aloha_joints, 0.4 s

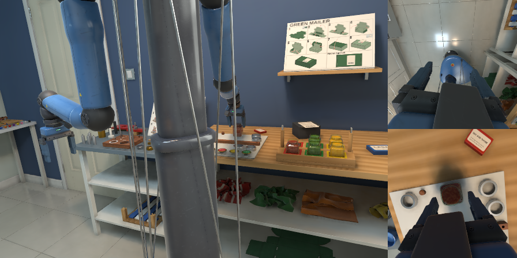R joints 34 24 57 -5 -62 14, 541 -546 886, 24 -25 -94, -72 -69 0, 74. L joints 31 -7 111 0 -104 0, 345 375 946, 0 0 -100, 52 -86 0, 94. Torso joints 830. Base. Camera -803 215 1284, 91 -33 -26, -36 -93 -7
[0.543, -0.124, 1.934, 0.001, -1.810, -0.001, 1.00, 0.595, 0.424, 1.000, -0.079, -1.083, 0.240, 0.78, 0.830, 0.000, 0.000, 0.000]

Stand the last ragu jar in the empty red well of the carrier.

[0.543, -0.124, 1.934, 0.001, -1.810, -0.001, 1.00, 0.601, 0.516, 0.784, -0.083, -0.957, 0.244, 0.78, 0.830, 0.000, 0.000, 0.000]
